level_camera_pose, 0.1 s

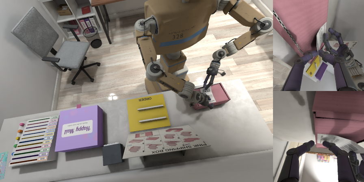R 395 885 331, 70 71 11, -20 5 98, 22, tips 0 -19 146, 0 19 146. L 382 870 430, -37 49 -79, 8 -83 -55, 0, tips 0 5 145, 0 -6 146. Base. Camera 1767, -11 89 44, 99 12 0
R599721333570571511480505598022t500500500i500500500 L596717358463549421508417445000t500500500i500500500 B500500500

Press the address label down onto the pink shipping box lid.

R599723333570571510480505598022 L595718358462549421508417444000t500489494i500517492
